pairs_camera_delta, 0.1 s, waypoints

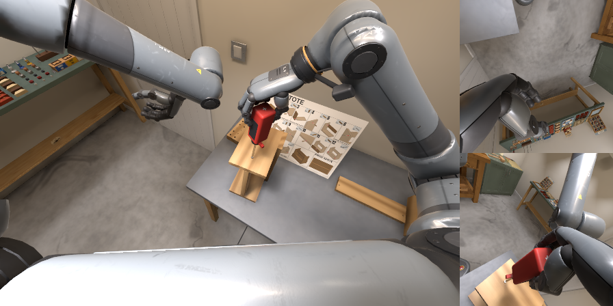R 75 -81 428, -1 53 85, -99 -12 6, 35, tips 7 20 122, 26 71 124, 6 72 124, -14 43 56. L -247 -139 496, -100 -5 3, 0 -52 -85, 40, tips 17 -19 124, 26 -75 125, 6 -75 124, -15 -76 121. Base. Head -2 58. Camera 781, 0 -54 -84

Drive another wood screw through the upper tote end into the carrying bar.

R: position x=+2 y=+3 z=+9 rotation rx=-0.3 ry=+0.0 rz=+0.8 grip=-15 thumb thumb_x=+13 thumb_y=+43 thumb_z=-16 index index_x=-2 index_y=-22 index_z=-7 middle middle_x=+0 middle_y=-19 middle_z=-7 ring ring_x=+0 ring_y=-2 ring_z=+1 | L: position x=+0 y=-2 z=+2 rotation rx=-0.4 ry=-0.3 rz=-0.1 grip=+1 thumb thumb_x=+1 thumb_y=+0 thumb_z=+0 index index_x=+0 index_y=+1 index_z=+0 middle middle_x=+0 middle_y=-1 middle_z=+0 ring ring_x=+0 ring_y=+0 ring_z=+0 | base forward=+0 left=+0 turn_left=+0.0 | head pan=-0.2 tilt=-0.3
